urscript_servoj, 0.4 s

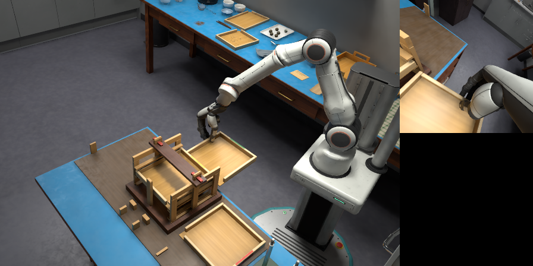R joints 78 24 115 -15 25 23, 192 -522 83, 12 29 -95, -13 -94 -31, 6, tips 22 52 176, 34 79 177, 8 80 177, -14 58 83, -29 54 77. Torso joints 580. Base. Camera 1330 203 1255, -63 -43 -65, -61 79 7
servoj([1.3632, 0.4193, 2.0146, -0.2596, 0.4317, 0.4032])
rq_move(243)
set_thumb([0.022, 0.052, 0.176])
set_index([0.034, 0.079, 0.177])
set_middle([0.008, 0.080, 0.177])
set_ring([-0.014, 0.058, 0.083])
set_little([-0.029, 0.054, 0.077])
set_torso([0.580])
set_base([0.000, 0.000, 0.0000])

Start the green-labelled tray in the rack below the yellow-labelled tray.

servoj([1.3419, 0.4296, 1.9981, -0.2819, 0.4443, 0.4464])
rq_move(255)
set_thumb([0.025, 0.086, 0.161])
set_index([0.030, 0.062, 0.170])
set_middle([0.008, 0.064, 0.169])
set_ring([-0.014, 0.058, 0.082])
set_little([-0.028, 0.054, 0.077])
set_base([0.000, 0.000, 0.0001])
